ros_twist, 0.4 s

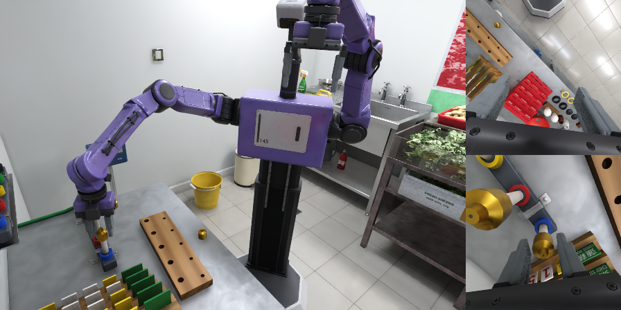R 612 -437 133, 0 0 -100, -48 88 0, 39. L 460 74 581, 0 0 -100, 0 100 0, 94. Base. Camera 1106 76 704, -87 -23 -44, -28 96 4

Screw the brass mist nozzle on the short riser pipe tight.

right_twist: {linear: {x: 0.002, y: -0.001, z: 0.000}, angular: {x: 0.00, y: 0.00, z: 2.03}}
right_gripper: {position: 0.039}
left_twist: {linear: {x: 0.000, y: 0.000, z: 0.000}, angular: {x: 0.00, y: 0.00, z: 0.00}}
left_gripper: {position: 0.094}
cmd_vel: {linear: {x: 0.000, y: 0.000}, angular: {z: 0.000}}
